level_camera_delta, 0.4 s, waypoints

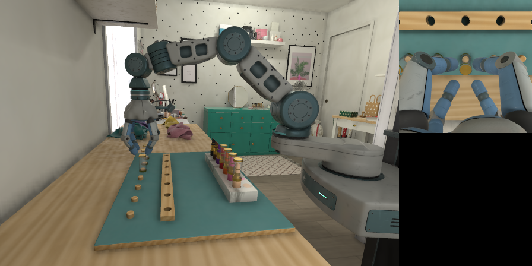R -187 189 672, 0 100 0, -59 0 -81, 38, tips 0 -29 157, 29 0 157, 0 29 157, -29 0 157. Base. Camera 282, 0 20 98, 100 -2 0

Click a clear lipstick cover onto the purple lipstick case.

R501519500500500500499t500502500i498500500m500498500r502500500 B500500500
